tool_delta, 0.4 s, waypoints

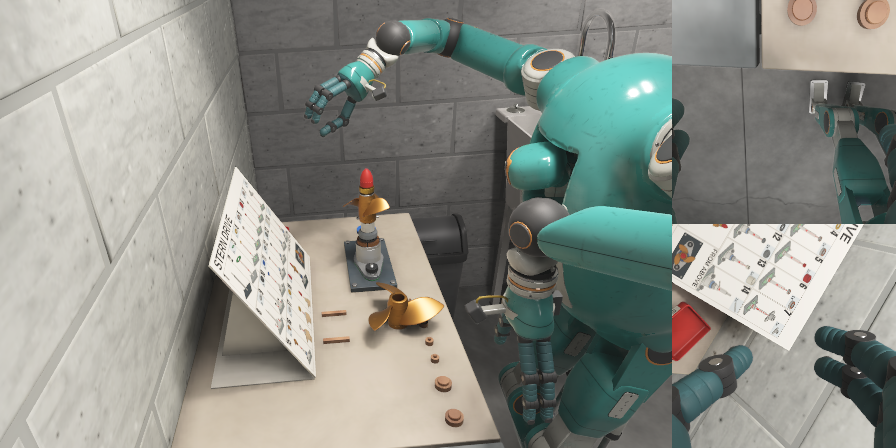R -50 320 1043, -69 61 -39, -33 -75 -57, 42, tips 0 -30 145, 12 28 147, -12 28 147. L 231 547 547, 0 100 0, -5 0 100, 126, tips 0 75 145, 12 -74 147, -12 -74 147. Base. Camera 1453, -3 47 88, 100 5 0

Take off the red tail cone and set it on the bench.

R560481505540529467500t500500500i500500500m500500500 L500500500500500500500 B500500500
